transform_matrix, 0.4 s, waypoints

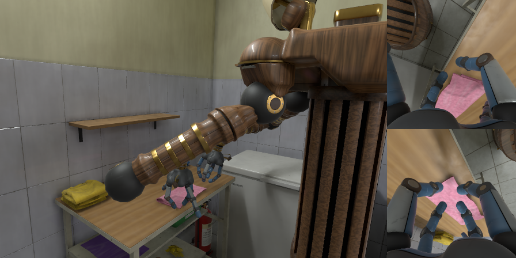R 525 -179 84, 26 15 -95, -23 97 9, 48, tips 0 -38 179, 30 0 179, 0 29 179, -30 0 179. L 483 119 60, 3 -1 -100, 30 95 0, 32, tips 0 26 179, 146 0 157, 0 -26 179, -146 0 157. Base. Camera -132 897 592, 56 -81 -17, -82 -58 3
right matrix: -0.936 -0.231 0.264 0.525 -0.197 0.969 0.150 -0.179 -0.291 0.088 -0.953 0.084; gripper: 0.048; thumb: 0.000 -0.038 0.179; index: 0.030 0.000 0.179; middle: 0.000 0.029 0.179; ring: -0.030 0.000 0.179
left matrix: -0.952 0.305 0.025 0.483 0.305 0.952 -0.007 0.119 -0.026 0.001 -1.000 0.060; gripper: 0.032; thumb: 0.000 0.026 0.179; index: 0.146 0.000 0.157; middle: 0.000 -0.026 0.179; ring: -0.146 0.000 0.157
base: 0.000 0.000 0.000

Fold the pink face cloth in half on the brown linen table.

right matrix: -0.907 -0.299 0.298 0.525 -0.248 0.948 0.199 -0.188 -0.342 0.107 -0.934 0.088; gripper: 0.035; thumb: 0.000 -0.030 0.179; index: 0.026 0.000 0.178; middle: 0.000 0.025 0.179; ring: -0.026 0.000 0.179
left matrix: -0.980 0.192 0.052 0.494 0.192 0.981 -0.011 0.095 -0.053 -0.001 -0.999 0.061; gripper: 0.033; thumb: 0.000 0.027 0.179; middle: 0.000 -0.026 0.178
